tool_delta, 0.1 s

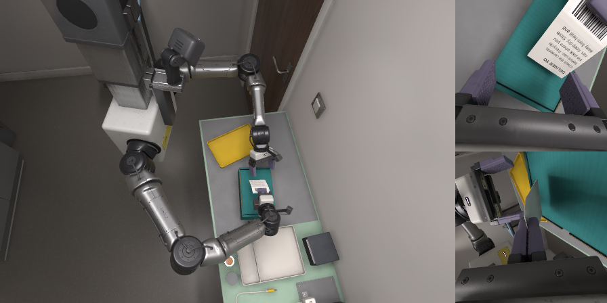R 208 1045 289, -3 55 84, 2 84 -55, 0. L 222 1077 405, 14 76 -64, -89 -18 -41, 90. Base. Camera 1220, 5 91 41, 100 -6 0

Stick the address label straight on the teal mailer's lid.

R501503501500500500499 L501502501500500500460 B500500500
